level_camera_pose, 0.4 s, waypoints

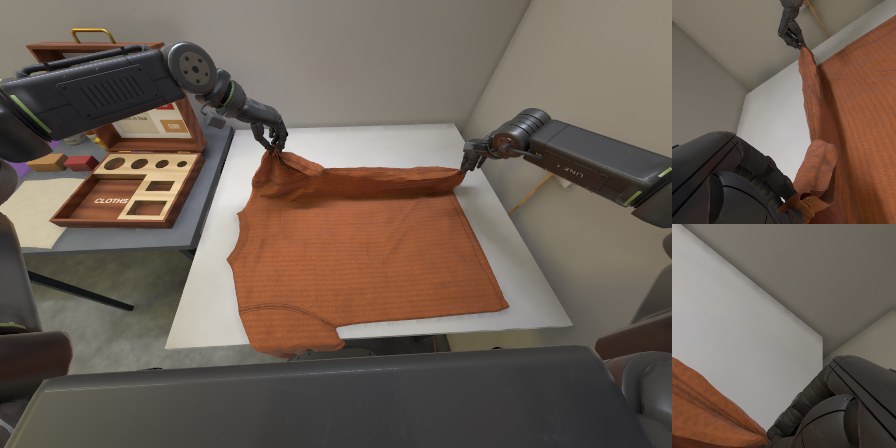R 364 441 487, 0 100 0, 15 0 99, 0, tips 11 30 106, 14 43 105, 4 44 106, -10 38 102, -23 40 92. L -144 335 435, 0 100 1, -89 0 -46, 1, tips 13 -36 103, 18 -49 105, 4 -50 105, -10 -45 103, -23 -46 92. Base. Head -3 56. Camera 1324, 0 83 56, 100 0 0
R591610372500600500515500599000t500500500i500500500m500500500r500500500l500500500 L464584359500600501411500454001t500500500i500500500m500500500r500500500l500500500 B500500500 E500500

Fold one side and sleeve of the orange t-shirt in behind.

R591612366500600500512500599000t504524491i502488496m500494497l501500500 L465588347500600500411500455000t501490496i499508497m500504498 B501500500
